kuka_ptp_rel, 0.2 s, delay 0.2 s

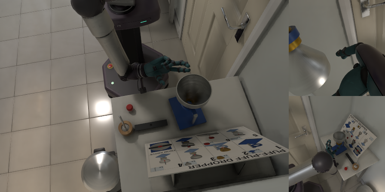R joints 19 57 15 114 101 100 71, 524 148 1049, 72 38 58, -41 91 -8, 96, tips 15 -12 122, 24 103 125, 6 106 125, -10 40 66, -21 39 60. Torso joints 682. Base. Camera 909 5 1790, -40 2 -92, 18 98 -6

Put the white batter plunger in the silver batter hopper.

PTP_REL {A1 1.47, A2 -4.98, A3 -3.68, A4 0.95, A5 -4.82, A6 -1.19, A7 -3.94}
GRIP(70.5)
SET_thumb({thumb_x 0.0, thumb_y 6.5, thumb_z 0.0})
SET_index({index_x 0.0, index_y -4.5, index_z 0.0})
SET_middle({middle_x 0.0, middle_y -7.2, middle_z 0.0})
